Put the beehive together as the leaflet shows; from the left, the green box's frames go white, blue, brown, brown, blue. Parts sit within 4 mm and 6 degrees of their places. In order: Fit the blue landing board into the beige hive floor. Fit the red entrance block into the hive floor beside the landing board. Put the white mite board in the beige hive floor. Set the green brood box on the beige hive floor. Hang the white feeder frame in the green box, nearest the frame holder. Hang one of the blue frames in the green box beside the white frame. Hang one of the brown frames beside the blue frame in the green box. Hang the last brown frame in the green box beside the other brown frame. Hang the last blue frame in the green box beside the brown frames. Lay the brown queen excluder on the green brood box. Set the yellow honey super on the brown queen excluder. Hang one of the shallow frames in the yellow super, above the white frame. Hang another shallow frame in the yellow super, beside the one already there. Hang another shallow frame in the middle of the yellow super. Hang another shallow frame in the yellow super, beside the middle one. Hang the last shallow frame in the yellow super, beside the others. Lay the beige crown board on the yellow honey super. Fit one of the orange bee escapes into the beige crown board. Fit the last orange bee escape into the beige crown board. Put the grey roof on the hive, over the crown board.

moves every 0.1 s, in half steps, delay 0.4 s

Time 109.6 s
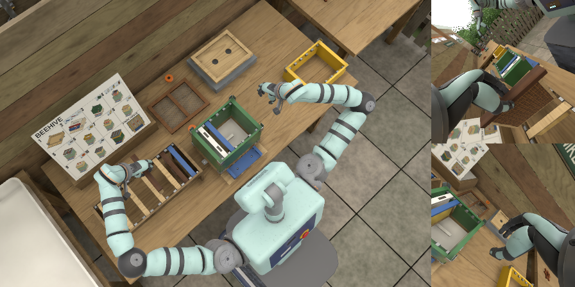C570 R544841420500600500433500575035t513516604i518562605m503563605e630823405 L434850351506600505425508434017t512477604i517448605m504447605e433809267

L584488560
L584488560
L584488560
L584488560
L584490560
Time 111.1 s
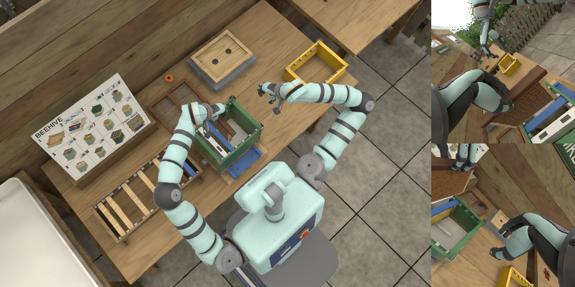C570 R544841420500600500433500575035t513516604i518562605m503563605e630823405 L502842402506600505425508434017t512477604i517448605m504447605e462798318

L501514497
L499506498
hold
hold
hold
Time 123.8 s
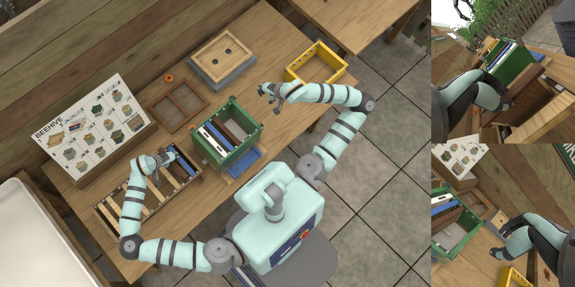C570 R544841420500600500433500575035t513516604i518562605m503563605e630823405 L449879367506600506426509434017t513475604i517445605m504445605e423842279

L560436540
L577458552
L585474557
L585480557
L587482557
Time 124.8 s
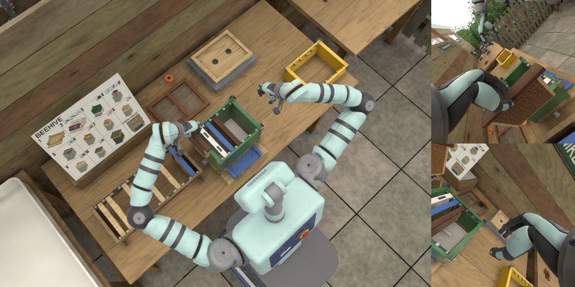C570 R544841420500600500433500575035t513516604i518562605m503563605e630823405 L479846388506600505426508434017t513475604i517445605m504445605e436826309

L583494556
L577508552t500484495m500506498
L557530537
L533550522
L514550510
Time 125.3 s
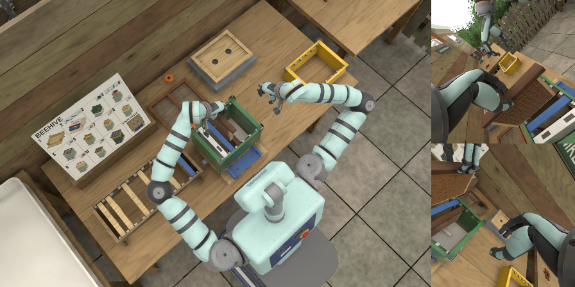C570 R544841420500600500433500575035t513516604i518562605m503563605e630823405 L502841405506600505426508434017t513475604i517445605m504445605e454821327

L504538501
L501524497
L499512498
hold
L499500496
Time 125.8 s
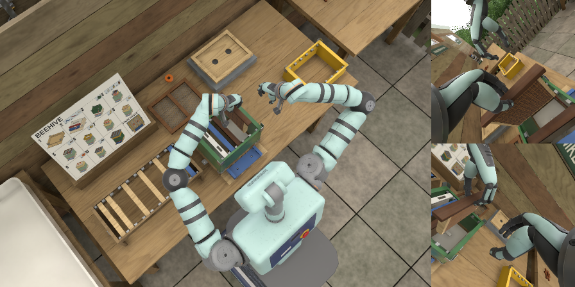C570 R544841420500600500433500575035t513516604i518562605m503563605e630823405 L514851413506600505426508434017t512475604i517445605m504445605e460826333

hold
hold
hold
hold
hold
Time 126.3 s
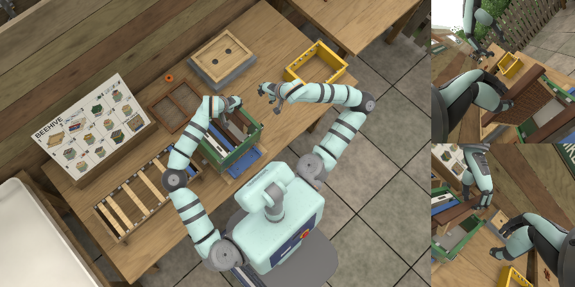C570 R544841420500600500433500575035t513516604i518562605m503563605e630823405 L514853413506600506426508434017t512475604i517445605m504445605e460827333

hold
L501498496
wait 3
L500520494498498501500
L500542494497498503500
L500564494
L501582496497500499500
L501592497
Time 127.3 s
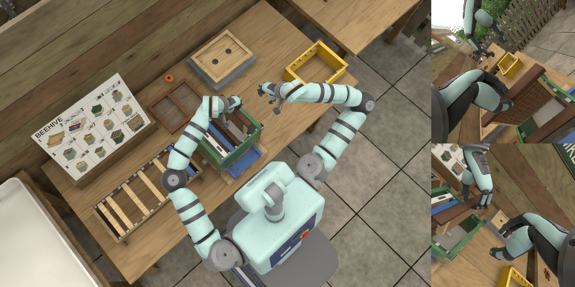C570 R544841420500600500433500575035t513516604i518562605m503563605e630823405 L514853413506600506426508434017t512475604i517445605m504445605e459827333

L501590497497500499500
L501574496
L501554496
L501534497
L501520497
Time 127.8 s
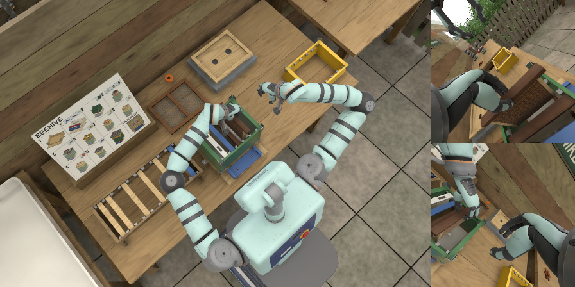C570 R544841420500600500433500575035t513516604i518562605m503563605e630823405 L514875412506600503426506433017t512475604i517445605m504445605e456840334

L499510498
hold
L497500499
L498500501t502484495i501509498m500506498
L498500501
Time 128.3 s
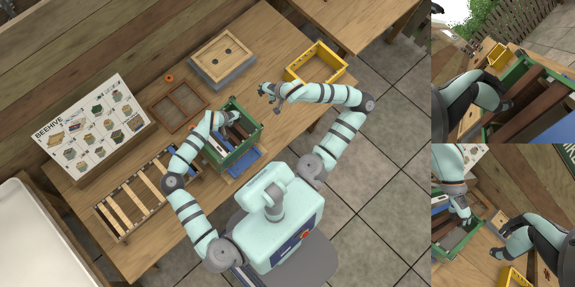C570 R544841420500600500433500575035t513516604i518562605m503563605e630823405 L514887412506600502426506433017t512475604i517445605m504445605e456845334

hold
L499502498502500499500
L501506497503500501500
L501508496503500503500
L502510495503500503500
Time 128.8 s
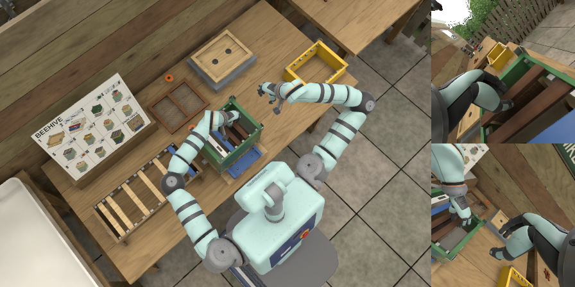C570 R544841420500600500433500575035t513516604i518562605m503563605e630823405 L513887413506600502426506433017t513475604i519445605m504445605e456845334

L501512496
L501512496
L501508497
L501504497
hold
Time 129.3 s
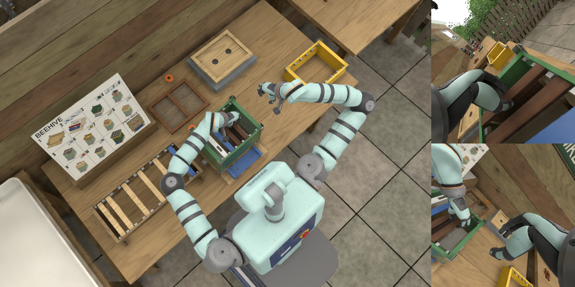C570 R544841420500600500433500575035t513516604i518562605m503563605e630823405 L513889412504600504426506433017t513475604i519445605m504445605e456847334

hold
Lt501492498i499504499m500503499
Lt500501500i500501500m500501500
Li500499500m500499500
Lt500501500i500498500m500498500
Lt500501500i500498500m500497500
Lt500502500i500497500m500497500
Lt500503500m500499500
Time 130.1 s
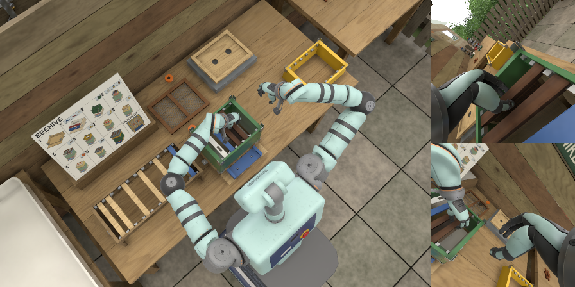C570 R544841420500600500433500575035t513516604i518562605m503563605e630823405 L514891412504600504426506433020t513477605i519444605m504444605e456847334

Li500499500
hold
Li499500500
L499490498
L499472498
L501452497
L501436496
L492422490
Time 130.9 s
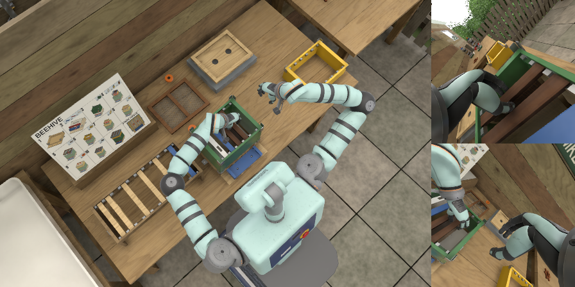C570 R544841420500600500433500575035t513516604i518562605m503563605e630823405 L514891412504600504426506433026t512480605i518441605m503441605e456847334

L481416477
L463428455
L446452436
L436470425498502501500
L430476420
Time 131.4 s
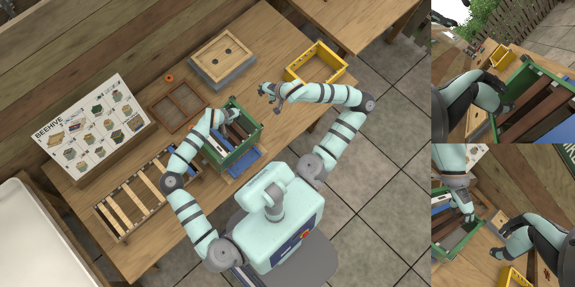C570 R544841420500600500433500575035t513516604i518562605m503563605e630823405 L512874411504600504426506433026t512480605i518441605m503441605e454836332

L430480420
L432480420496500501500
L432480420
L432480420
L430480420497500503500
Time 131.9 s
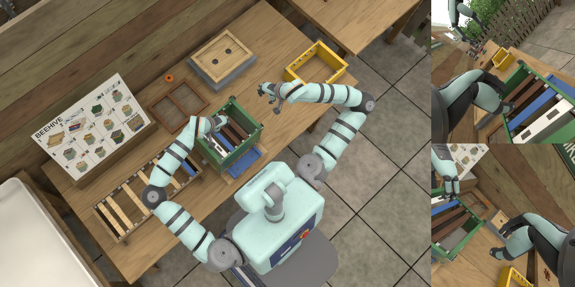C570 R544841420500600500433500575035t513516604i518562605m503563605e630823405 L498863395504600504426506433026t512480605i518441605m503441605e440832318

L431480422
L433478422
L432478420
L432480420496502501500
L433480422
